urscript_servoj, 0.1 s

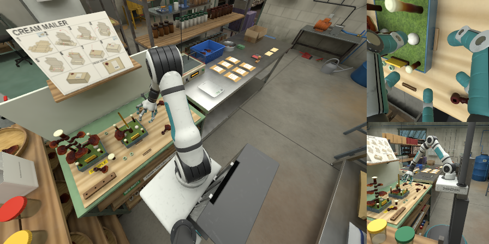R joints 25 36 106 42 49 91, 579 -103 142, 19 47 -86, -80 -43 -41, 96, tips 0 -56 147, 53 -17 147, 33 45 147, -33 45 147, -53 -17 147. Torso joints 720. Base. Camera -9 131 856, 39 -43 -81, -74 -67 0
servoj([0.4410, 0.6214, 1.8464, 0.7363, 0.8608, 1.5933])
rq_move(100)
set_thumb([0.000, -0.056, 0.147])
set_index([0.053, -0.017, 0.147])
set_middle([0.033, 0.045, 0.147])
set_ring([-0.033, 0.045, 0.147])
set_little([-0.053, -0.017, 0.147])
set_torso([0.720])
set_base([0.000, 0.000, 0.0000])

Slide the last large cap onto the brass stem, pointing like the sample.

servoj([0.4960, 0.6136, 1.8688, 0.6506, 0.7591, 1.7195])
rq_move(96)
set_thumb([0.000, -0.057, 0.147])
set_index([0.054, -0.018, 0.147])
set_middle([0.034, 0.046, 0.147])
set_ring([-0.034, 0.046, 0.146])
set_base([0.000, 0.000, -0.0002])
